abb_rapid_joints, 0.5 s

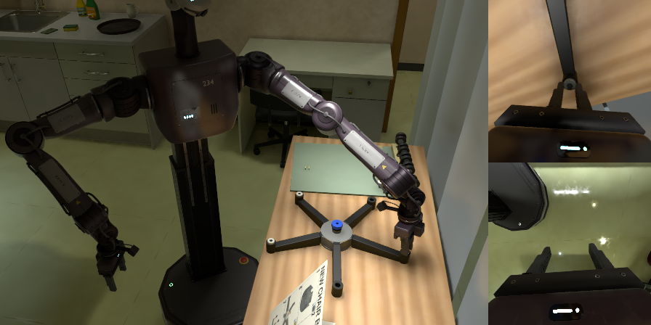R joints 69 78 -120 108 -41 -18 -127, 284 -383 1, 0 0 -100, 86 -50 0, 75. L joints 72 30 -127 16 -49 33 125, 601 510 59, 12 6 -99, -47 88 0, 23. Torso joints 829. Base. Camera 1351 -314 1127, -77 28 -58, 37 93 -4
T_ROB_R: MoveAbsJ [68.8,78.5,-120.3,107.8,-41.3,-17.9,-127.2], vmax, fine, tool0;
T_ROB_R: g_MoveTo 74.9;
T_ROB_L: MoveAbsJ [72.3,29.6,-127.2,15.5,-48.8,33.1,125.2], vmax, fine, tool0;
T_ROB_L: g_MoveTo 22.7;
Set_torso [829.0];
Set_base [0.0,0.0,0.0];

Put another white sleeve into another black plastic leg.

T_ROB_R: MoveAbsJ [69.1,78.9,-120.1,108.2,-41.7,-18.0,-127.3], vmax, fine, tool0;
T_ROB_L: MoveAbsJ [73.9,32.3,-122.0,20.4,-52.1,27.7,122.3], vmax, fine, tool0;
T_ROB_L: g_MoveTo 37.7;
Set_torso [827.2];
Set_base [0.2,0.1,0.0];
